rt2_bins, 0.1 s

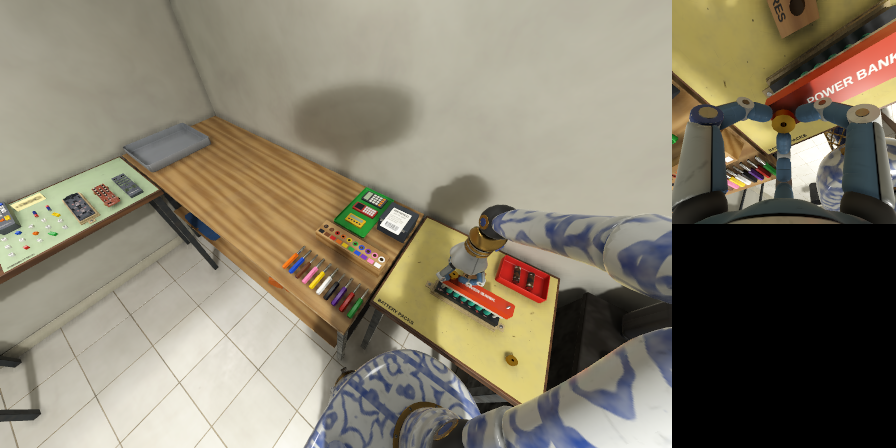R 451 98 891, 0 0 -100, -89 -45 0, 30, tips 0 -23 133, 20 11 132, -20 11 132. Base. Camera 2 196 1505, 51 38 -77, 59 -81 0

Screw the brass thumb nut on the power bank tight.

0 128 128 128 128 128 126 217 128 128 128 128 128 128 128 128 128 128 128 128
